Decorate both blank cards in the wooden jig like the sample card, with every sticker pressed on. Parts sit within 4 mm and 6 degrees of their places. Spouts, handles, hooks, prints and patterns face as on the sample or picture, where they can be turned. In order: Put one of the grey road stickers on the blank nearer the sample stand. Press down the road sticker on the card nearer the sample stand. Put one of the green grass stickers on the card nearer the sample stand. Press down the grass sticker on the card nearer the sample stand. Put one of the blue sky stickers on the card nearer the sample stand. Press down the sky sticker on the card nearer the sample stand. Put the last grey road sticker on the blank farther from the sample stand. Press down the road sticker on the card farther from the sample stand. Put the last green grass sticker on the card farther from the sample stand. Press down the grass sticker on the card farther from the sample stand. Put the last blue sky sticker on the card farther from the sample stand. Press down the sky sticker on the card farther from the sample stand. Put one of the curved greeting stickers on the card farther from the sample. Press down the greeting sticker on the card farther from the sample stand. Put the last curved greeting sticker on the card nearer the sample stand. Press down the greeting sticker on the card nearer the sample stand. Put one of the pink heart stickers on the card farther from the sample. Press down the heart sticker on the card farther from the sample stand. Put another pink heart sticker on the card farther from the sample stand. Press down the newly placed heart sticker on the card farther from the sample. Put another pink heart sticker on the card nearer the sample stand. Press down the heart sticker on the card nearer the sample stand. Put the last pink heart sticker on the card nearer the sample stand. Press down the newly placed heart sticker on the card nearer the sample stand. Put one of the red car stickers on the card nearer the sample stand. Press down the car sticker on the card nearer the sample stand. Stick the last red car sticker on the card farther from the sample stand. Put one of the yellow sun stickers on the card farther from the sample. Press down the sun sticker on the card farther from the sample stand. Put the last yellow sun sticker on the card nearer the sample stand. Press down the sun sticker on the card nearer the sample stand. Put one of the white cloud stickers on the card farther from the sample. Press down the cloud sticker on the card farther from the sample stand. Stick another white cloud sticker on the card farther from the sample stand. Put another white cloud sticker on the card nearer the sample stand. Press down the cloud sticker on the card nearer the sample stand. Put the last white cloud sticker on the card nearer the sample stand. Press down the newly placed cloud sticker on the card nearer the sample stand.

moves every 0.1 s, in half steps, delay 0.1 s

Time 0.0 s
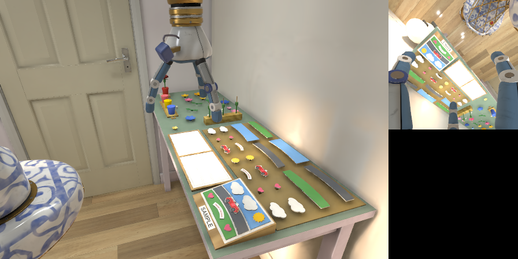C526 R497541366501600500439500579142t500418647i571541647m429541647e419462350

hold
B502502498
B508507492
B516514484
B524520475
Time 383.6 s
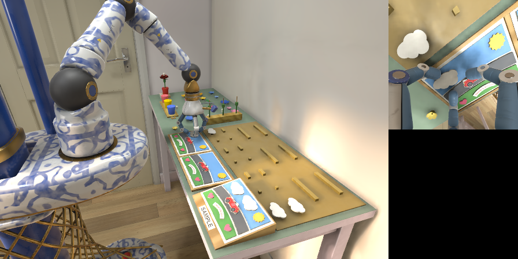C526 R496613472501599490423494436048t500468632i527516632m473516633e441492464

R467492489488502512500
R470496487490502513500
R479504493
R490510497497500504500
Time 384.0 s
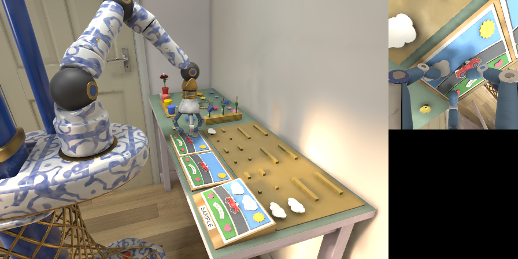C526 R490612470494598483424484437048t500468632i527516632m473516633e439492465

R498516500
R502518500
R502512500
hold
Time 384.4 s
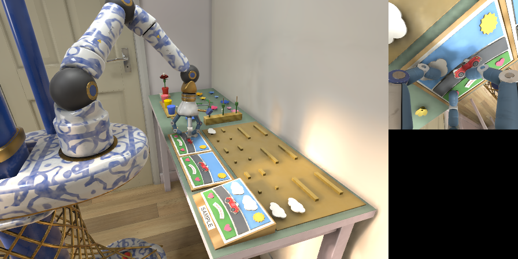C526 R489614470492598482424482438047t500469631i527516632m473516633e440494466

Rt500499502
Rt500498503
R500502498
R506488501500500500500t500498503
R518474505502498498500t500497503
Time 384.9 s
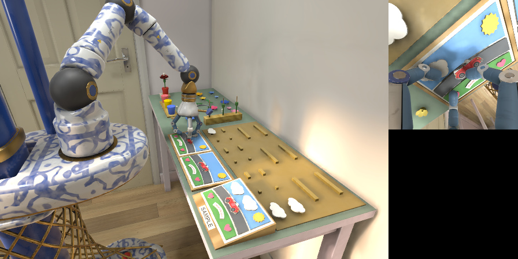C526 R489614470493598482424483437047t500469632i527516632m473516633e440494466

R551474514505496495500t500499501
R580484522505496493500t500500499
R597498526505496493500t500501499
R595502528507496491500
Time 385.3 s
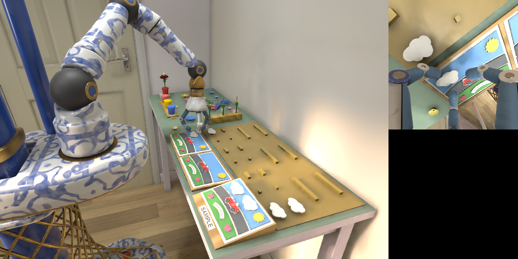C526 R502610473497599485425488435048t500468633i527516632m473516633e443494465

R574510521507498491500
R551516514505498493500
R525512508503498494500
hold
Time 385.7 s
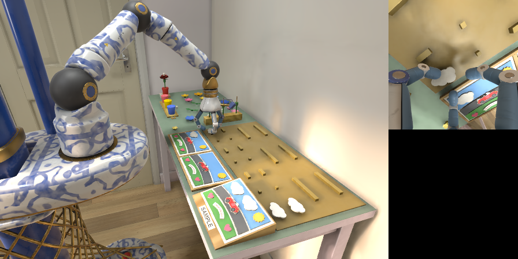C526 R515612477501599488426493433048t500468633i527516632m473516633e452501466

R500500500
hold
R500502498502500500500
R500506498
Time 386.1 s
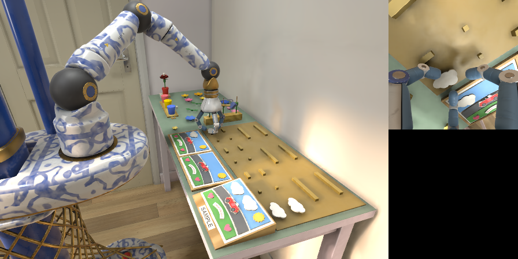C526 R516613477503599489426495433048t500468633i527516632m473516633e452501466

R500510500502498500500
R500512500
R500510500
hold
